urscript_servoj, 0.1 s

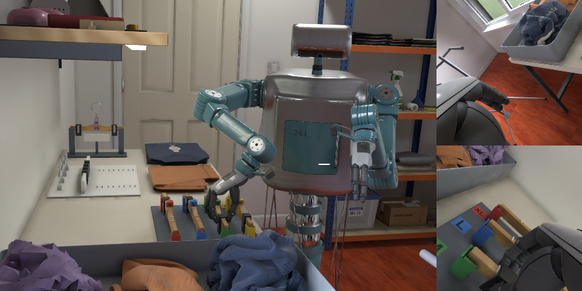R joints 97 24 -108 76 59 -91 125, 607 -243 70, 3 -2 -100, 38 -93 3, 19, tips 14 29 124, 23 63 125, 7 64 125. L joints 47 0 -21 110 0 -111 21, 545 118 164, 0 0 -100, -100 0 0, 96, tips 15 12 123, 21 -106 124, 4 -106 125. Torso joints 272. Base. Camera 1859 -55 548, -96 -16 -21, -17 98 4
servoj([1.6862, 0.4176, -1.8844, 1.3213, 1.0329, -1.5963, 2.1853]) # right
rq_move(204) # right
set_thumb([0.014, 0.029, 0.124]) # right
set_index([0.023, 0.063, 0.125]) # right
set_middle([0.007, 0.064, 0.125]) # right
servoj([0.8162, -0.0053, -0.3598, 1.9189, 0.0001, -1.9341, 0.3600]) # left
rq_move(0) # left
set_thumb([0.015, 0.012, 0.123]) # left
set_index([0.021, -0.106, 0.124]) # left
set_middle([0.004, -0.106, 0.125]) # left
set_torso([0.272])
set_base([0.000, 0.000, 0.0000])

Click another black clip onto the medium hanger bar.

rq_move(184) # right
set_thumb([0.014, 0.023, 0.124]) # right
set_index([0.023, 0.069, 0.125]) # right
set_middle([0.007, 0.070, 0.125]) # right
servoj([0.8148, -0.0053, -0.3601, 1.9179, -0.0001, -1.9326, 0.3602]) # left
set_base([0.000, 0.000, 0.0001])
